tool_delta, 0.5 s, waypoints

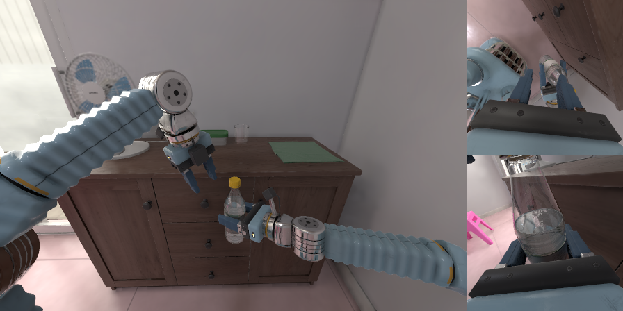R -12 364 382, -82 18 55, 56 0 83, 65. L -78 230 353, 20 96 18, 71 -27 65, 45. Camera 1100, 0 41 91, 100 0 0

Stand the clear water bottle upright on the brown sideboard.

R614530486491500501490 L544425463462501500500
